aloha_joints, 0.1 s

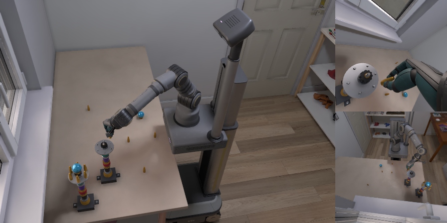R joints -42 25 -10 84 -34 77 103, 488 171 306, 0 0 -100, 50 -86 0, 1, tips 12 31 104, 14 50 105, 5 38 53. Torso joints 573. Base. Camera 467 1190 1453, -17 -69 -70, -98 19 5
[-0.740, 0.428, -0.169, 1.465, -0.590, 1.340, 1.791, 0.01, 0.012, 0.031, 0.104, 0.014, 0.050, 0.105, 0.005, 0.038, 0.053, 0.573, 0.000, 0.000, 0.000]

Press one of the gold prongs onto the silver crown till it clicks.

[-0.756, 0.479, -0.159, 1.424, -0.586, 1.344, 1.813, 0.00, 0.014, 0.043, 0.101, 0.016, 0.039, 0.101, 0.005, 0.037, 0.053, 0.573, 0.000, 0.000, 0.000]
